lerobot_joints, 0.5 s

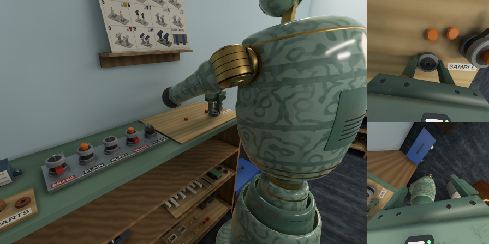R joints 137 79 -113 121 -119 119 -157, 410 -377 177, 0 0 -100, -38 -93 0, 110. L joints 73 17 -73 109 115 -134 138, 426 30 23, 0 0 -100, 8 -100 -1, 48. Torso joints 232. Base. Camera -303 611 371, 81 -43 -40, -47 -88 -2
{"right_j1.pos": 137.4, "right_j2.pos": 79.2, "right_j3.pos": -113.0, "right_j4.pos": 120.8, "right_j5.pos": -119.0, "right_j6.pos": 118.9, "right_j7.pos": -157.2, "right_grip.pos": 100, "left_j1.pos": 73.4, "left_j2.pos": 16.9, "left_j3.pos": -72.8, "left_j4.pos": 108.7, "left_j5.pos": 115.0, "left_j6.pos": -134.0, "left_j7.pos": 138.2, "left_grip.pos": 44, "t1.pos": 231.9, "forward.pos": 0.0, "left.pos": 0.0, "turn_left.pos": 0.0}

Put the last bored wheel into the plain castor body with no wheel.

{"right_j1.pos": 137.4, "right_j2.pos": 79.1, "right_j3.pos": -113.0, "right_j4.pos": 120.9, "right_j5.pos": -119.0, "right_j6.pos": 118.9, "right_j7.pos": -157.1, "right_grip.pos": 100, "left_j1.pos": 78.9, "left_j2.pos": 20.2, "left_j3.pos": -73.4, "left_j4.pos": 112.3, "left_j5.pos": 121.2, "left_j6.pos": -133.5, "left_j7.pos": 140.2, "left_grip.pos": 35, "t1.pos": 231.9, "forward.pos": 0.0, "left.pos": 0.0, "turn_left.pos": 0.0}
